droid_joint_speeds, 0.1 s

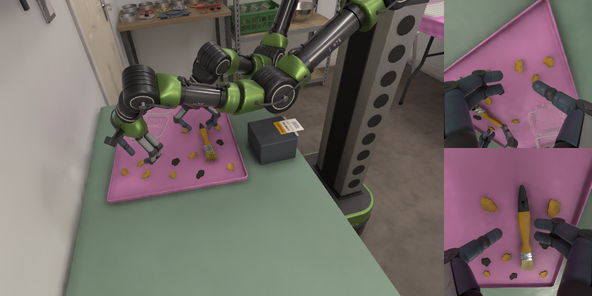R joints -40 35 83 -25 -86 -144, 589 146 870, 0 0 -100, -100 2 0, 47, tips 0 -32 130, 12 31 131, -12 31 131. L joints 10 50 63 30 -85 135, 770 282 912, 0 0 -100, 76 -66 0, 43, tips 0 30 129, 12 -30 130, -12 -30 130. Torso joints 508. Base. Camera 663 900 1411, -14 -75 -64, -97 25 -7

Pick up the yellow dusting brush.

[0.01, -0.09, -0.10, 0.00, 0.17, 0.07, 0.69, 0.000, 0.024, 0.000, 0.000, -0.024, 0.000, 0.000, -0.024, 0.000, 0.01, -0.04, -0.26, 0.14, 0.13, -0.37, 0.66, 0.000, 0.000, 0.000, 0.000, 0.000, 0.000, 0.000, 0.000, 0.000, 0.000, 0.000, 0.000, 0.00]
